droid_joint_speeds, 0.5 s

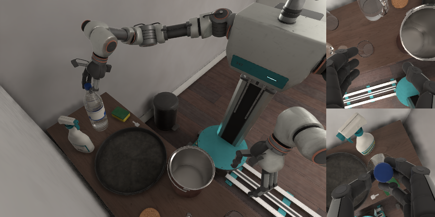R joints 67 50 -36 75 -133 95 -65, 707 -496 325, 43 -21 -88, -35 -94 5, 18, tips 0 -14 143, 23 15 146, 0 22 147, -23 1 140. L joints 69 40 -51 106 -118 101 -62, 589 193 299, 40 -6 -92, -38 -92 -10, 79, tips 0 50 145, 23 -47 147, 0 -47 147, -23 -47 147. Torso joints 753. Camera 919 134 895, -47 -43 -77, -68 74 0

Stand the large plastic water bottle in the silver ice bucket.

[0.06, 0.00, 0.00, 0.11, 0.05, 0.10, 0.02, 0.97, 0.000, 0.000, 0.000, 0.000, 0.000, 0.000, 0.000, 0.000, 0.000, 0.000, 0.000, 0.000, 0.00, 0.00, 0.00, 0.00, 0.00, 0.00, 0.00, 0.37, 0.000, 0.000, 0.000, 0.000, 0.000, 0.000, 0.000, 0.000, 0.000, 0.000, 0.000, 0.000, 0.000]
